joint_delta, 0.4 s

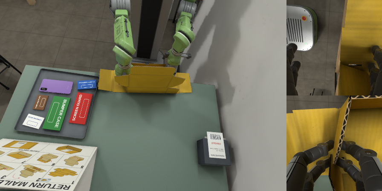R joints -10 -4 71 36 46 -127 -39, 537 -116 17, 1 0 -100, -7 100 0, 0, tips 18 -5 146, 18 8 146, -18 7 146, -18 -7 146. L joints -10 -27 67 74 123 149 -45, 426 123 21, 0 -6 -100, 100 8 -1, 126, tips 18 74 146, 18 -74 147, -18 -74 147, -18 75 147. Torso joints 674. Base. Camera 976 -60 808, -41 6 -91, -7 99 10

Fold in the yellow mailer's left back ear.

R501499480510491513493500t500510496i500484493m500486494r500514494 L690587472417678466391500t500500500i500500500m500500500r500499500 T501
